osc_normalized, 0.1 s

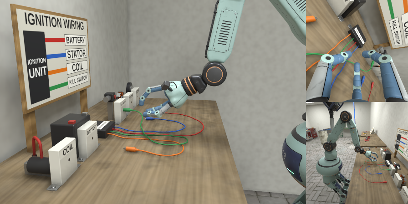R 525 -10 93, 86 -2 -51, 23 -87 43, 30, tips 0 -23 146, 20 12 146, -20 12 147. Base. Camera 363 813 317, 16 -96 -23, -99 -17 0

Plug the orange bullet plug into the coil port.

[-0.035, 0.149, -0.024, 0.003, 0.037, -0.020, 0.57, 0.000, 0.000, 0.000, 0.000, 0.000, 0.000, 0.000, 0.000, 0.000, 0.000, 0.000, 0.000]
